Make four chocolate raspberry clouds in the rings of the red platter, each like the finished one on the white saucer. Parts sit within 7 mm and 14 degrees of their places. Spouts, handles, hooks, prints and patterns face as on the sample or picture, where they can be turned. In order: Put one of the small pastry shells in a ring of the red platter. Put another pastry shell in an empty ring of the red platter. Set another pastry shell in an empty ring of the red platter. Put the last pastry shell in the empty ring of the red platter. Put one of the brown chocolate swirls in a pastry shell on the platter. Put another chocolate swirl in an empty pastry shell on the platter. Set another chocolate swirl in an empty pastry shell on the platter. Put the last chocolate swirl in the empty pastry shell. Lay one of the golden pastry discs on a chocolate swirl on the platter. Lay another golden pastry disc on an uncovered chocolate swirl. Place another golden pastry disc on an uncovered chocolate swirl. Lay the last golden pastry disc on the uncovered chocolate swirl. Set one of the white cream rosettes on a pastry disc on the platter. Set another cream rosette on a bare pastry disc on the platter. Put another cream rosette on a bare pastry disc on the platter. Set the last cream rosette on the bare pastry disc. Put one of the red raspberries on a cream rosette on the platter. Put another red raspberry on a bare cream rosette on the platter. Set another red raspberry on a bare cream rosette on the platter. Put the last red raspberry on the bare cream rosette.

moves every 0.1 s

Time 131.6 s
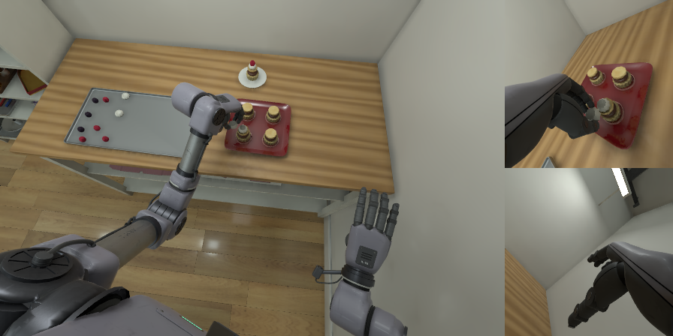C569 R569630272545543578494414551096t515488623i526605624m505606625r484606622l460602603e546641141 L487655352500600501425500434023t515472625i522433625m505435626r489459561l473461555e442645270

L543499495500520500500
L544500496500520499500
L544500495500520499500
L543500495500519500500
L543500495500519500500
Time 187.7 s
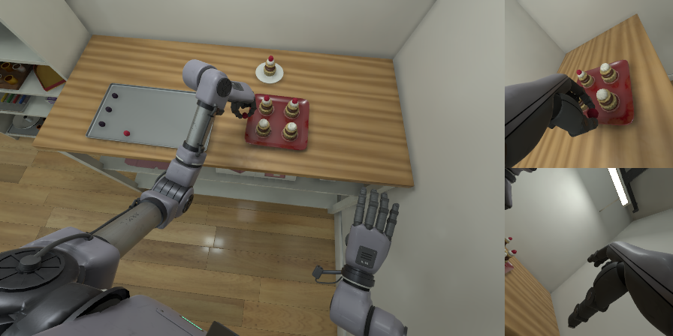C569 R569630272545543578494414551096t515488623i526605624m505606625r484606622l460602603e546641141 L497653359501600499408501461005t515467624i522437625m505456569r488459561l473462556e448637283

L549500497500502500500
L539499497
L526499498
L513500499
hold
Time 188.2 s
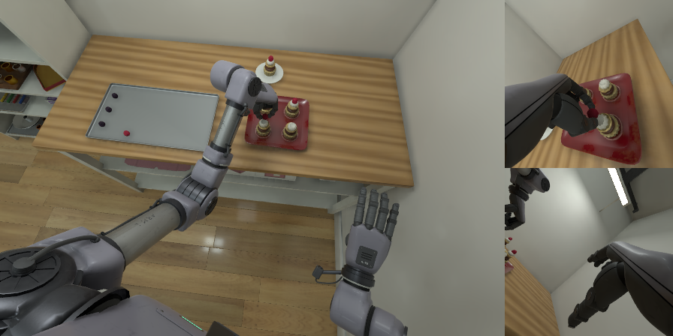C569 R569630272545543578494414551096t515488623i526605624m505606625r484606622l460602603e546641141 L512652358501600499407501462005t515467624i522437625m505456569r488459561l473462556e465634282

hold
hold
L498507502
L497513503501500501500
L497517502
L499515500
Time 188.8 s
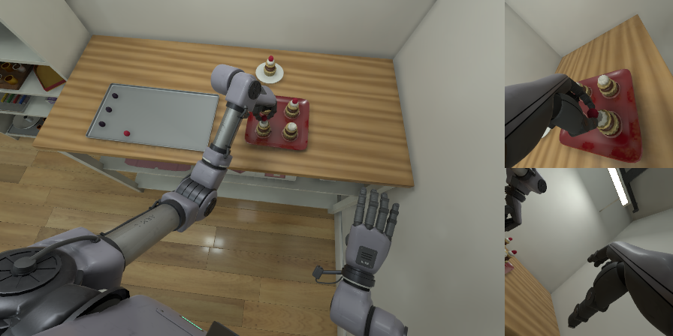C569 R569630272545544578494414551096t515488623i526605624m505606625r484606622l460602603e547641141 L511657359500600500407500462005t515467624i522437625m505456569r488459561l473462556e464635281

L500511500
L500505500
L500502500
hold
hold
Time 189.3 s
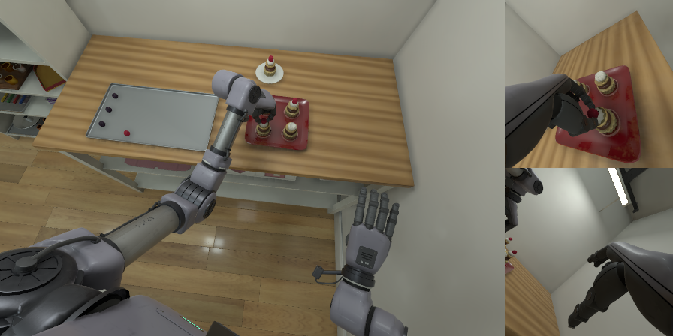C569 R569630272545544578494414551096t515488623i526605624m505606625r484606622l460602603e547641141 L511660359500600500407500462005t515467624i522437625m505456569r488459561l473462556e463636280

hold
L500500500500501500500t501498500i500502500
Lt500499500i500501500
L500500500500502500500t500501500i500499500
hold
L500499500500501500500t500501500i500499500
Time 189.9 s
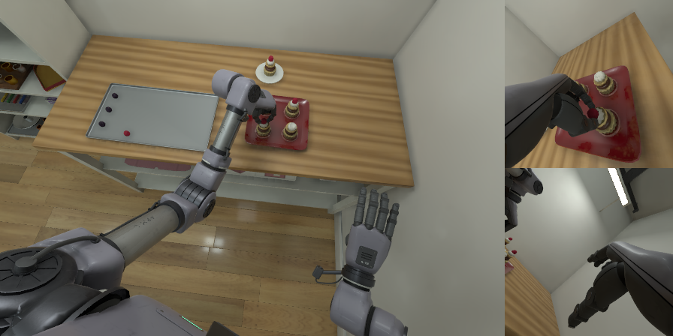C569 R569630272545544578494414551096t515488623i526605624m505606625r484606622l460602603e547641141 L511660359500600500407500464007t515468625i522436625m505456569r488459561l473462556e463636280

L500497500500501500500t500502500i500499500
L500490501t500505500i500495500
L497483501500501500500t500510500i501491500m500500503r500501502l500500502
L484480500500502500500t500510500i501491500m500500504r500501503l500501503
L469483499500502500500m500500504r500501504
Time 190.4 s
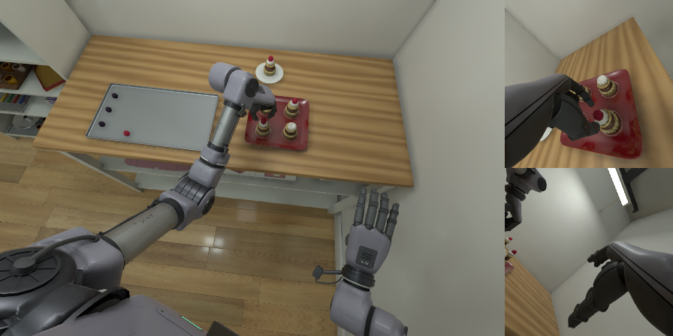C569 R569630272545543578494414551096t515488623i526605624m505606625r484606622l460602603e546641141 L509654359500600501406500466020t515477625i523428625m505456571r489460563l473462557e461635282

L455489498499503500500t500504500i500499500m500500503l500500502
L448496499499504500500l500500501
L444500499500504500500
L444500499500503500500
L445500498499503500500
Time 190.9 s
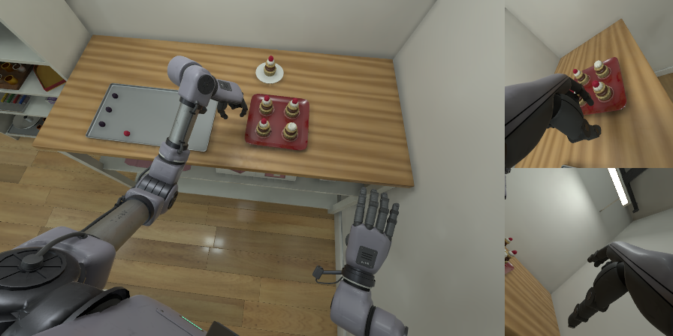C569 R569630272544544578494414551096t515488623i526605624m505606625r484606622l460602603e547641141 L483651359500600501404500472024t515481625i523427625m505457574r489460566l473462559e434637286

L445500499499504500500
L443500499499504500500
L444500499500503500500
L444500499500503500500
L445500499500504499500
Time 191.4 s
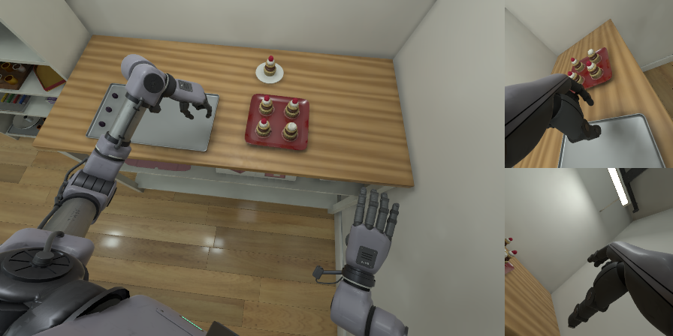C569 R569630272544544578494414551096t515488623i526605624m505606625r484606622l460602603e547641141 L453651358499600500402499478024t515481625i523427625m505456574r489460566l473462559e397625285

L445500499499504499500
L445500499499504500500
L445500499500503500500
L445501498500503500500
L445501498500504500500
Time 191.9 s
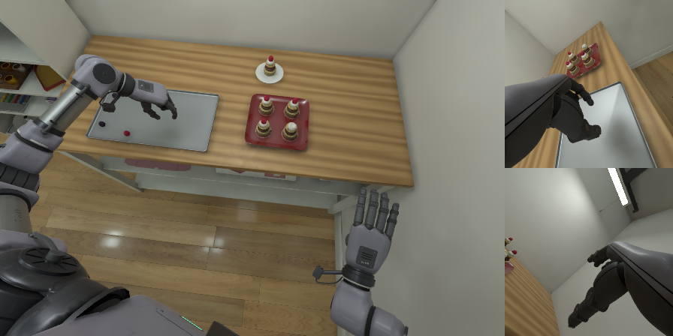C569 R569630272544544578494414551096t515488623i526605624m505606625r484606622l460602603e547641141 L424651357500600500401500485024t515481625i523427625m505456574r489460566l473462559e372600281

L445501499500504500500
L444502499500503500500
L444505498499503500500
L446510498499504500500
L450515498500504500500
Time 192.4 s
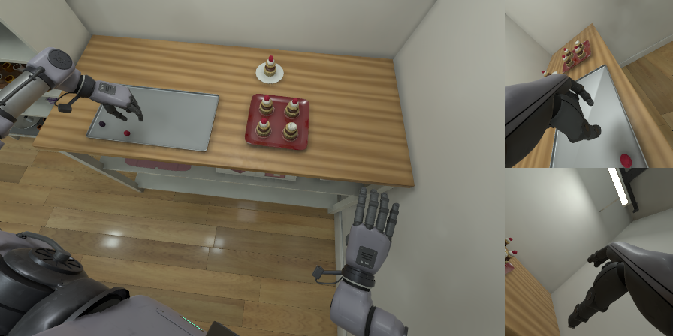C569 R569630272544544578494414551096t515488623i526605624m505606625r484606622l460602603e547641141 L395654357500600500400500491024t515481625i523427625m505456574r489460566l473462559e366586280

L457523498500504500500
L464530499500503501500
L480531499499503501500
L493525499
L499515500
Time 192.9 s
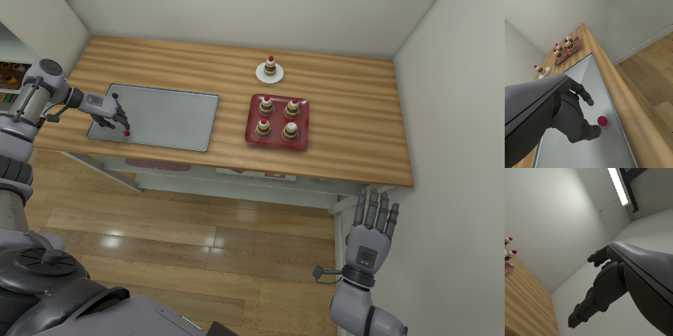C569 R569630272545544578494414551096t515488623i526605624m505606625r484606622l460602603e546641141 L380667357501600500400501496024t515481625i523427625m505456574r489460566l473462559e374599284

hold
hold
hold
L501507501t500497500i500501500
L501515502t500494500i499504500
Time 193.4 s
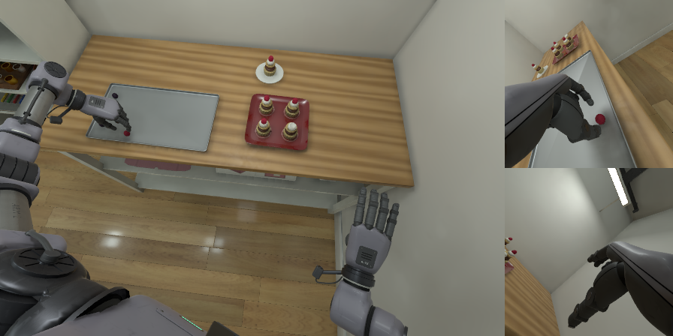C569 R569630272545544578494414551096t515488623i526605624m505606625r484606622l460602603e547641141 L380669357500600500400500496024t515481625i523427625m505456574r489460566l473462559e375601284

L502519501t500494500
L501518501t500494500i499504500
L499512500t500495500i499504500
L500507500t500495500i499504500
Lt500495500i499504500
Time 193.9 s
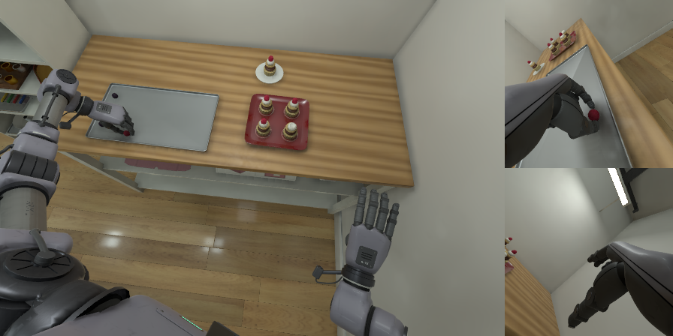C569 R569630272545544578494414551096t515488623i526605624m505606625r484606622l460602603e546641141 L380676357500600500400500496012t515472625i522433625m505456574r489460566l473462559e380606287

Lt500495500i499505500
Lt500495500
Lt500494500i499505500
Lt501496499i500503499
L500501500t501496498i500504498m500500498r500500498l500500498
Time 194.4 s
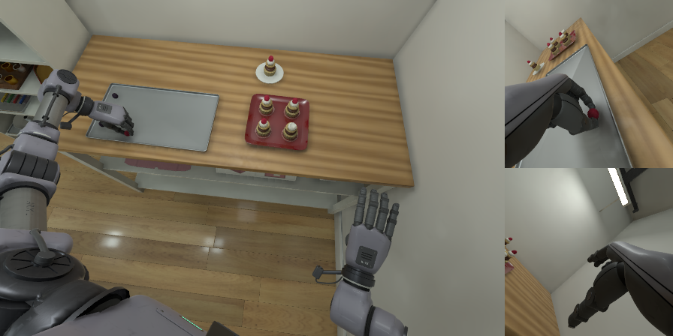C569 R569630272545544578494414551096t515488623i526605624m505606625r484606622l460602603e547641141 L380676357500600500400500496006t515467625i522437626m505456574r489460566l473462559e380606287

Lm500500497r500500497
Lm500500497l500500498
L500499500m500500497r500499498l500499498
L501491500
L502482500
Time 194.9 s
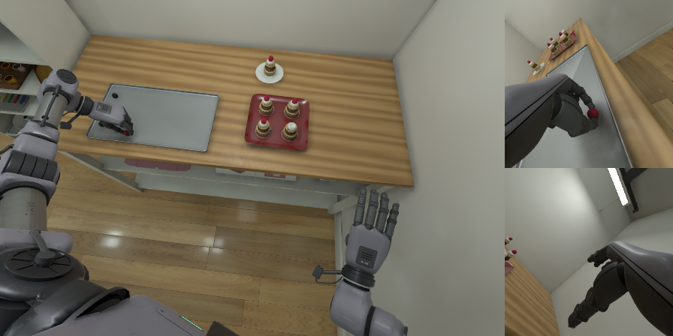C569 R569630272545544578494414551096t515488623i526605624m505606625r484606622l460602603e546641141 L380675357500600500400500496005t515467624i522438625m505456570r489459562l473462556e380605287

L507470500
L516462500
L530461500
L542466499
L551475498
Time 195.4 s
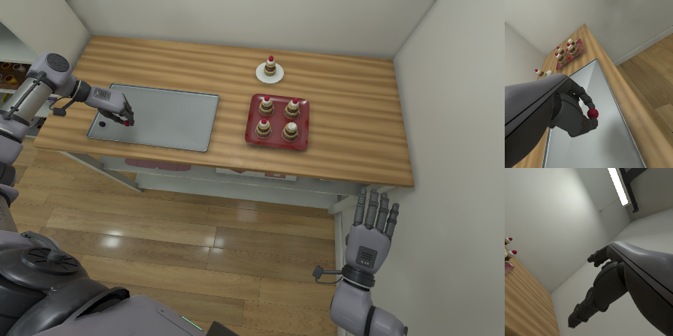C569 R569630272545544578494414551096t515488623i526605624m505606625r484606622l460602603e547641141 L392658357499600500400499497005t515467624i522438625m505456569r489459562l473462556e369592281

L553483499
L556488500
L557491500
L556495499
L556497499
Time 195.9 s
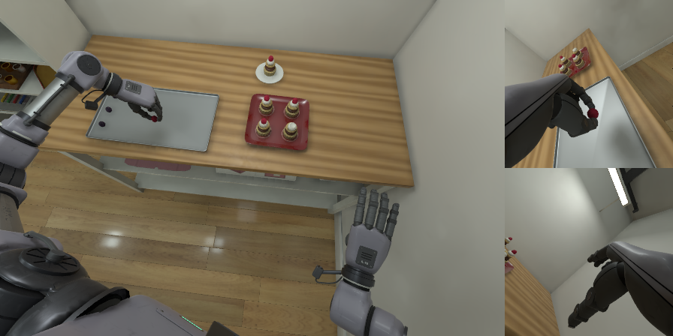C569 R569630272545543578494414551096t515488623i526605624m505606625r484606622l460602603e546641141 L420651356499600500400499497005t515467624i522438625m505456569r489459562l473462556e372599282

L557499500
L556500500501500499500
L557500500
L556500499
L557500499
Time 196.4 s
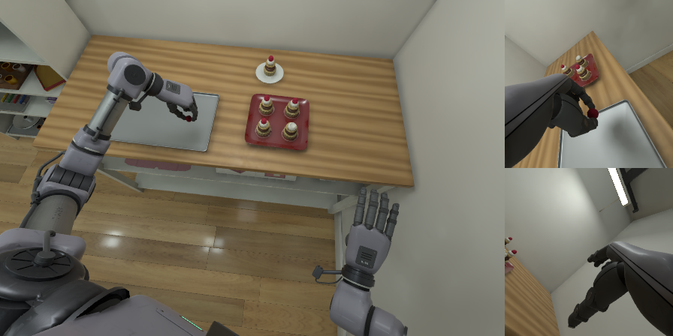C569 R569630272545543578494414551096t515488623i526605624m505606625r484606622l460602603e546641141 L450651356500600500400500496005t515467624i522438625m505456569r489459562l473462556e394622286

L557500500
L556500500
L558500499
L558500499
L557500499
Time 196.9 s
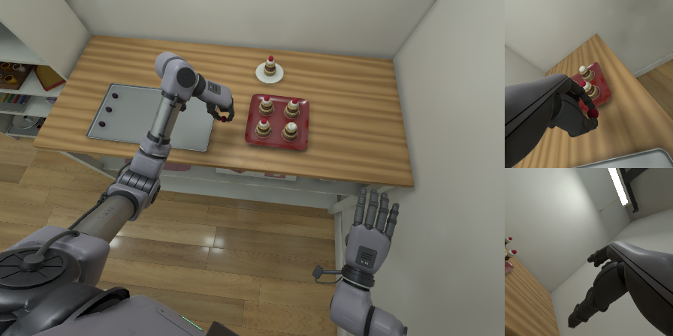C569 R569630272545543578494414551096t515488623i526605624m505606625r484606622l460602603e546641141 L480651355501600500400501496005t515467624i522438625m505456569r489459562l473462556e429634288

L556499499
L557499499
L556500499
L556500499
L557500499
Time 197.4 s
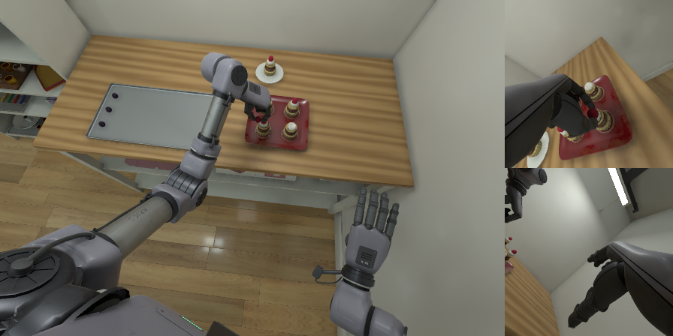C569 R569630272545543578494414551096t515488623i526605624m505606625r484606622l460602603e546641141 L509651355500600500400500497005t515467624i522438625m505456569r489459562l473462556e461632287

L556500500
L554500500
L549501499
L537504499
L522507500
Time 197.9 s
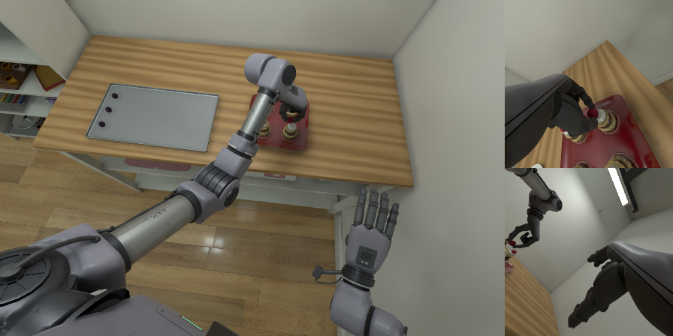C569 R569630272545543578494414551096t515488623i526605624m505606625r484606622l460602603e546641141 L535652354500600500400500497005t515467624i522438625m505456569r489459562l473462556e480623285

L510505500
L503502500
hold
hold
L498506502
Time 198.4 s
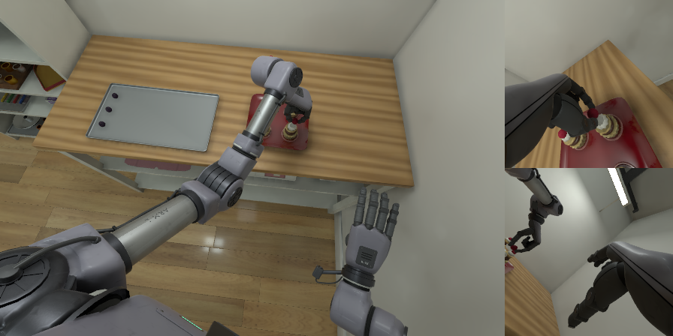C569 R569630272545544578494414551096t515488623i526605624m505606625r484606622l460602603e547641141 L538653354500600500400500497005t515467624i522438625m505456569r489459562l473462556e482622285

L497512504
L498515503
L499514501
L500511500
L500507500
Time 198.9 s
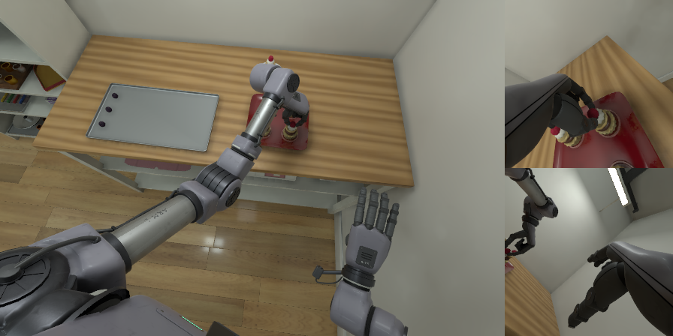C569 R569630272545544578494414551096t515488623i526605624m505606625r484606622l460602603e547641141 L538660355500600500400500497005t515467624i522438625m505456569r489459562l473462556e480622285

hold
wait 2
Lt500498500i500501500
L500500500500499500500t500501500i500501500
Li500499500
L500499500500498500500t500501500
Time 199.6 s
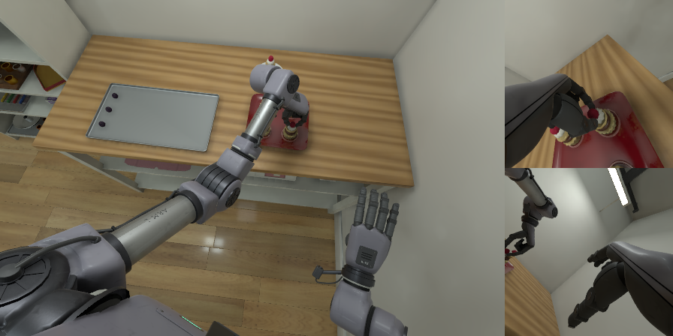C569 R569630272545544578494414551096t515488623i526605624m505606625r484606622l460602603e547641141 L538660355500600500400500495007t514469624i522437625m505456569r489459562l473462556e480623285

Lt500501500i500498500
L500498500500499500500t500501500
L500491500t500505500i500495500
L499481500t501510500i501491500m500500502r500501502l500501502
L493469502t500513500i501488500m500500503r500501503l500501503
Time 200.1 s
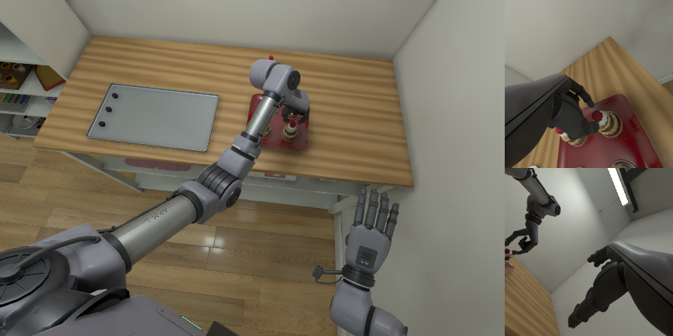C569 R569630272545544578494414551096t515488623i526605624m505606625r484606622l460602603e547641141 L537654355500600501400500494018t515476624i523429625m505457570r489460563l473462557e481622285

L483464505t500513500i501488500m500500504
L468469509t500513500i501488500r500500502
L455479512t500512500i501489500l500500501
L447489514t500512500i501489500m500500501r500500501
L445495514t500511500i501489500
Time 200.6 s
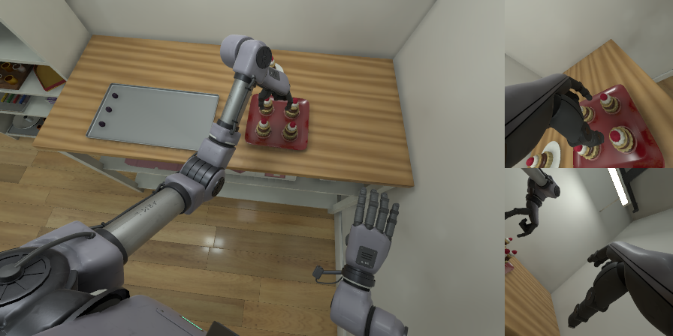C569 R569630272544544578494414551096t515488623i526605624m505606625r484606622l460602603e547641141 L517642361500600501400500494046t515495625i524411625m505457574r489460566l473462559e470624291

L445498514i500493500
L445499514i500498500
L445500515
L445501514
L448500514
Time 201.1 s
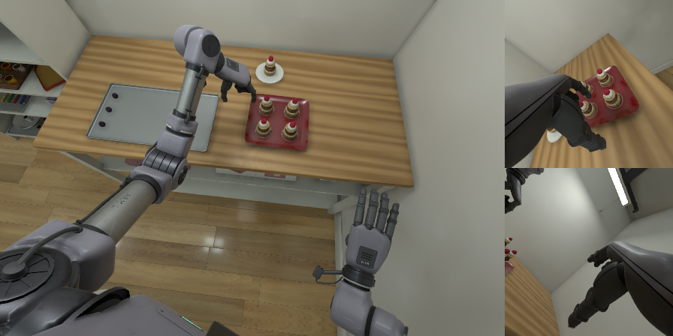C569 R569630272544544578494414551096t515488623i526605624m505606625r484606622l460602603e547641141 L488642368500600501400500494054t515500624i525407625m505457574r489460566l473462559e446625298

L453500512
L462500510
L472500507
L486500504
hold
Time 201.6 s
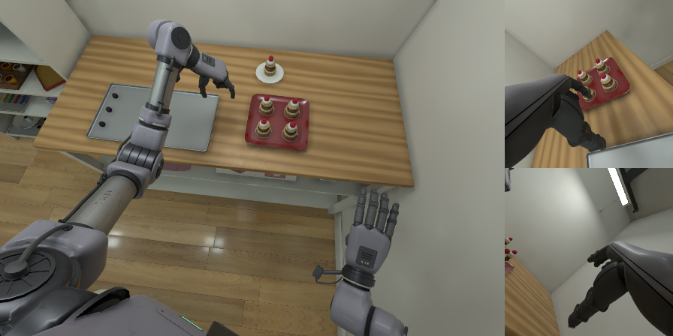C569 R569630272545544578494414551096t515488623i526605624m505606625r484606622l460602603e547641141 L473642372500600500400500494054t515500624i525407625m505457574r489460566l473462559e431622301

hold
hold
hold
hold
hold
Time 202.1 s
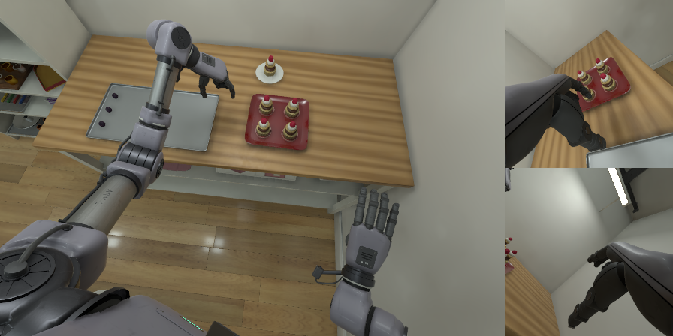C569 R569630272545544578494414551096t515488623i526605624m505606625r484606622l460602603e547641141 L473642372500600500400500494054t515500624i525407625m505457574r489460566l473462559e431622301

hold
hold
hold
hold
hold
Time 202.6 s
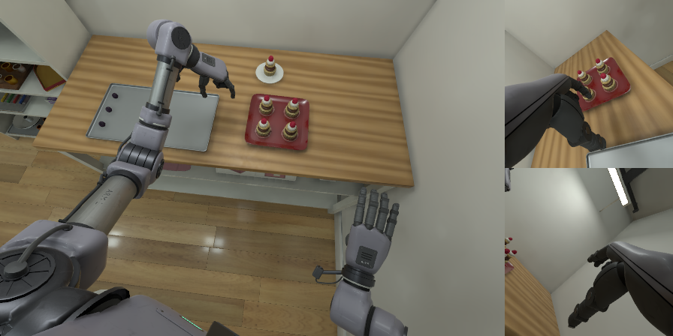C569 R569630272545544578494414551096t515488623i526605624m505606625r484606622l460602603e547641141 L473642372500600500400500494054t515500624i525407625m505457574r489460566l473462559e431622301

done
